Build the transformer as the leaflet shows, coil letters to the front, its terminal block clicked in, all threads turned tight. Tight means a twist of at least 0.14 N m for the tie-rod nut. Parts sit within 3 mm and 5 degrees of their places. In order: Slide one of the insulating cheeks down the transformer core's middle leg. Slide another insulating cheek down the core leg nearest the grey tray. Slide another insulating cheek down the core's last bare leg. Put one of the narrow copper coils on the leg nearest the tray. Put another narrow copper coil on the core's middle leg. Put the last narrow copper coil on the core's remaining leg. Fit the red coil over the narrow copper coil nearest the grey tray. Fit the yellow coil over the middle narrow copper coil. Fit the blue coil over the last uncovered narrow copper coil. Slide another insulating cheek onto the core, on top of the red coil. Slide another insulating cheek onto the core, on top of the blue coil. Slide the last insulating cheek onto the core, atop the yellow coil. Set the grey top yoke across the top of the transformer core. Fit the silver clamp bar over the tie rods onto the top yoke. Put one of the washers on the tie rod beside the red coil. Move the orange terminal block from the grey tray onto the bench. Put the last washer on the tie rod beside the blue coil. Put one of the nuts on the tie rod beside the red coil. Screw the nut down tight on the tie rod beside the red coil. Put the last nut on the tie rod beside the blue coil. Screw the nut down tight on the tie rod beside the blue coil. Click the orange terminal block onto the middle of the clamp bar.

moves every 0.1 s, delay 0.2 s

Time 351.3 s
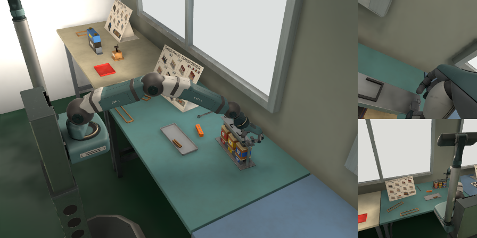C536 R580748543500600501600500501008t517530607i518563607m507543574e469663536

R490499498t500500499
R493500495t499499500
R497500493499500500500t499499501
R499500492i500498500
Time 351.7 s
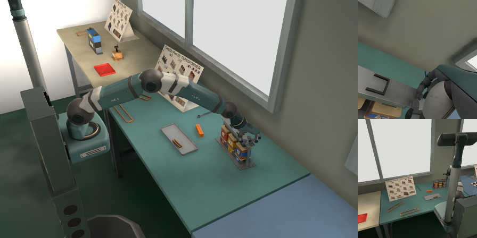C536 R576748543500600501600500501007t518532605i518564608m507543574e468659536

R500501491
R503501492i500496499
R506500495i500495499
R505500498
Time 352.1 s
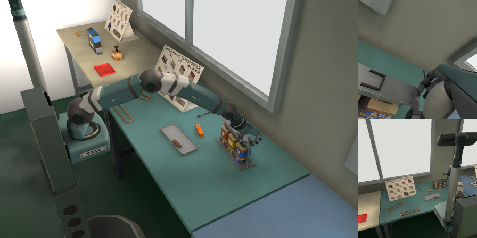C536 R577748540500600500600500501008t518531606i518566609m507543574e467659535

Ri500499500
R500500500500500500500i500501500
hold
R500500500
hold
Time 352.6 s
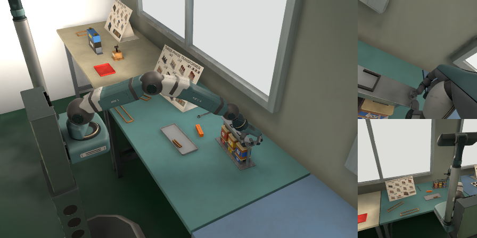C536 R578748539500600500600500500007t517531606i518562608m507543574e468661534

R502500501
R506500502
R507500504
R504500505
R502500507501500500500
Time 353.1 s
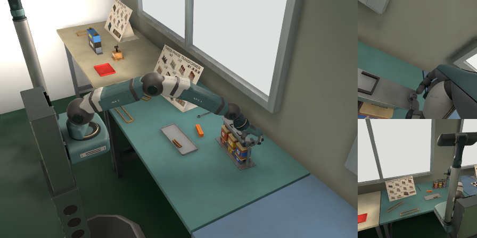C536 R580748539500600500600500501007t517531607i518563608m507543574e469662534

R501500508t502501499
R499500507
R495500504t502502498
R491500501
